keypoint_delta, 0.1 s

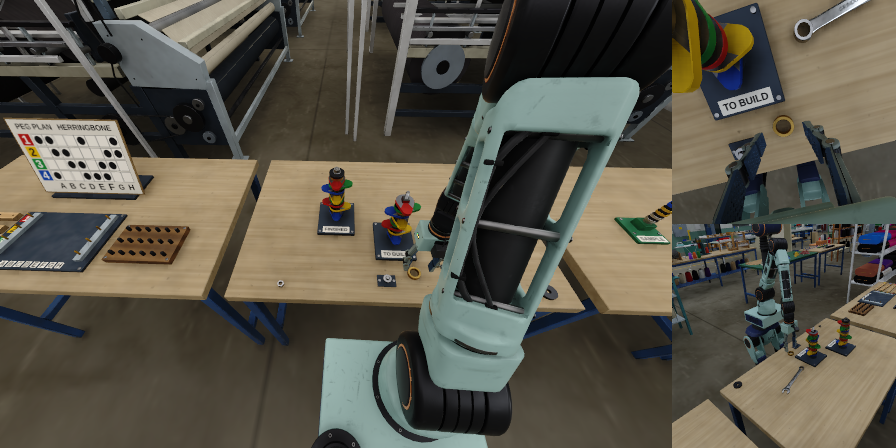R 258 628 337, -1 100 0, 100 1 -5, 66. Base. Camera 1542, 0 78 62, 100 0 0

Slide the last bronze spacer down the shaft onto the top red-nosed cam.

R500509500 B500500500
